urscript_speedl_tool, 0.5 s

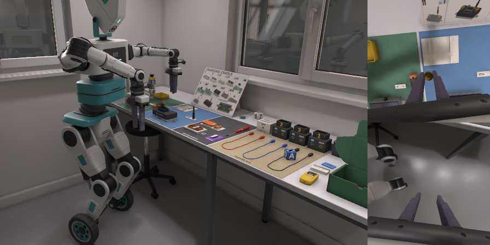R -216 517 1426, 0 100 0, 66 0 -75, 48. L -66 487 2108, 0 100 1, 68 1 -73, 24. Base. Camera 614, 1 32 95, 100 -2 0

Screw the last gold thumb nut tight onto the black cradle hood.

speedl(in_tool([0.000, 0.000, 0.000, 0.00, 0.00, 0.00]), a=5) # right
rq_move(159) # right
speedl(in_tool([-0.200, 0.203, -0.016, 0.00, 0.01, -0.41]), a=5) # left
rq_move(219) # left
set_base([0.000, 0.000, 0.000])
